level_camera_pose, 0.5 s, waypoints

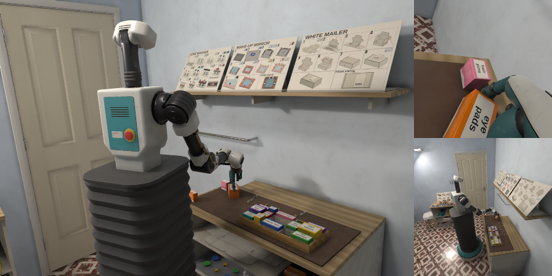R 116 635 1601, 0 100 0, 0 0 100, 96, tips 15 -10 123, 24 101 126, 6 105 125, -10 41 66, -21 39 59. Base. Camera 699, -1 21 98, 100 6 0
R529659650500600500500500600096t500500500i500500500m500500500r500500500l500500500 B500500500

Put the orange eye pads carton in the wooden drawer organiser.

R529660650500600500501500600090t500507500i500503499m500494500
